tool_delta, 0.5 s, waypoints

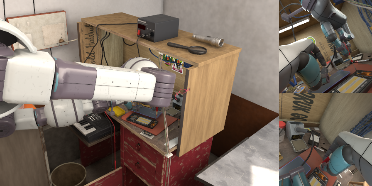R 109 735 1215, 9 100 2, 98 -8 -20, 0, tips 22 44 153, 25 70 155, 9 56 79. L 42 762 1287, 71 65 27, -54 75 -39, 0, tips 24 -45 133, 27 -72 135, 9 -54 93. Base. Camera 1592, 1 47 88, 100 -3 0

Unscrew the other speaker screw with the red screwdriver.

R500500502501502475500t502513496i502486495m500500500 L500499500500500500501t500500500i500500500m500500499 B500500500
